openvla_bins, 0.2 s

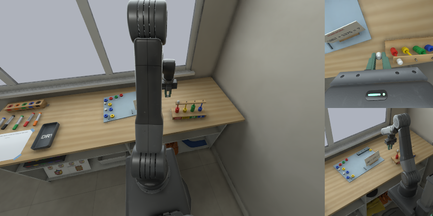R 38 -90 860, 0 66 75, 100 -6 6, 17. Base. Head -11 49. Camera 764, 0 -66 -75

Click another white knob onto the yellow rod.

163 130 118 128 128 128 0 128 128 128 128 128
